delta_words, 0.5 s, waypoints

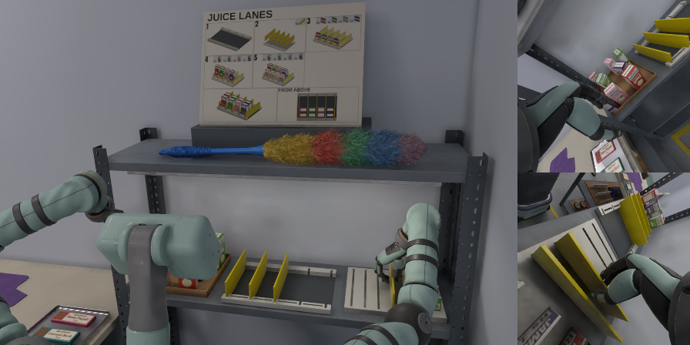R 333 613 1008, 23 95 21, -96 18 24, 13, tips 13 27 105, 18 53 105, 4 52 106. L -349 460 948, 0 100 0, -24 0 -97, 48, tips 12 -9 104, 17 -70 105, 4 -70 105. Base. Camera 648, -1 29 96, 100 4 0

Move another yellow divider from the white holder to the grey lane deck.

R right 0 close 13t500506500i500492500m500493499 L right 0 open 1t500500500i500500500 B500500500
